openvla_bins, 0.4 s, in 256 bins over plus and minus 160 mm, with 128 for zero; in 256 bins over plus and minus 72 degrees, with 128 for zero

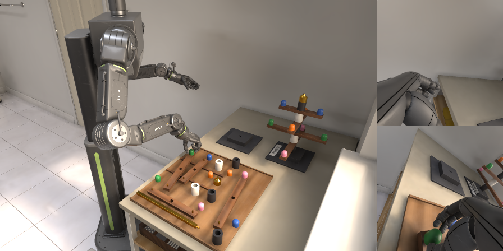R 14 114 1209, 0 87 49, 91 -20 36, 24, tips 12 21 104, 20 58 106, 5 57 106, -8 34 56, -18 33 50. L 24 -218 1499, 65 72 -25, -59 26 -77, 81, tips 13 10 103, 18 -89 104, 3 -90 105, -11 -90 102, -24 -88 86. Base. Camera 742, -1 -87 -49

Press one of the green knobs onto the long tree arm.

128 128 128 128 128 128 11 128 130 128 128 123 128 128 123 128 128 128 128 128 128 128 128 128 128 128 128 128 255 128 128 128 128 128 128 128 128 128 128 128 128 128 128 128 128 128 128
